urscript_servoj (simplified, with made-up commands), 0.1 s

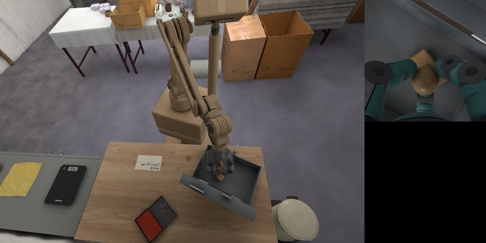R joints -45 12 121 -10 65 143, 450 370 1017, 41 19 -89, -5 -97 -23, 25, tips 0 -22 118, 20 12 119, -20 12 119. Torso joints 31. Camera 715 391 1760, -49 -30 -82, -39 92 -10
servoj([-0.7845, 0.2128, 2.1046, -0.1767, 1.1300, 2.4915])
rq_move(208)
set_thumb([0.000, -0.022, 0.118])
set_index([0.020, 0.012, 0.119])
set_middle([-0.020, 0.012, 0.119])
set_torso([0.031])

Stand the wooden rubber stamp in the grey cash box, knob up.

servoj([-0.7848, 0.2124, 2.1010, -0.1773, 1.1316, 2.4914])
rq_move(207)
set_thumb([0.000, -0.023, 0.118])
set_index([0.021, 0.012, 0.119])
set_middle([-0.021, 0.012, 0.119])
